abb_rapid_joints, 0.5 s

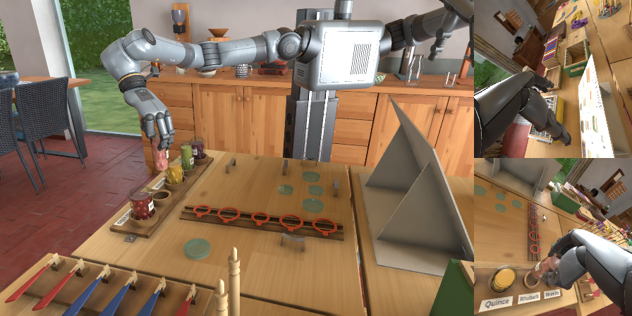R joints -11 81 27 66 108 -84 -61, 399 -689 182, -1 1 -100, 86 52 0, 32, tips 16 19 123, 26 69 125, 6 68 125, -13 42 57. L joints 102 41 -63 79 -108 89 -121, 589 -44 384, 0 0 -100, -100 0 0, 96, tips 17 13 122, 29 -106 123, 6 -107 125, -18 -107 121. Torso joints 660. Base. Camera 1136 -673 458, -88 22 -41, 25 97 0
T_ROB_R: MoveAbsJ [-10.7,80.9,27.2,66.1,107.6,-84.3,-60.7], vmax, fine, tool0;
T_ROB_R: g_MoveTo 32.3;
T_ROB_R: Set_thumb [16.4,19.4,123.4];
T_ROB_R: Set_index [25.5,68.8,124.6];
T_ROB_R: Set_middle [5.6,67.6,124.9];
T_ROB_R: Set_ring [-13.5,41.9,57.0];
T_ROB_L: MoveAbsJ [101.8,40.6,-63.2,79.1,-108.0,89.2,-121.1], vmax, fine, tool0;
T_ROB_L: g_MoveTo 96.0;
T_ROB_L: Set_thumb [16.9,12.6,122.0];
T_ROB_L: Set_index [29.1,-106.0,123.5];
T_ROB_L: Set_middle [5.6,-106.9,124.6];
T_ROB_L: Set_ring [-18.0,-107.0,121.0];
Set_torso [660.2];
Set_base [0.0,0.0,0.0];

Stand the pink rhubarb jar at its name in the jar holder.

T_ROB_R: MoveAbsJ [-3.3,77.8,17.3,59.8,105.9,-79.9,-65.8], vmax, fine, tool0;
T_ROB_R: g_MoveTo 17.7;
T_ROB_R: Set_thumb [17.9,40.0,119.5];
T_ROB_R: Set_index [24.5,59.0,122.3];
T_ROB_R: Set_middle [5.6,56.6,120.8];
T_ROB_R: Set_ring [-13.2,41.1,57.4];
T_ROB_L: MoveAbsJ [101.8,40.7,-63.1,79.2,-107.9,89.3,-121.1], vmax, fine, tool0;
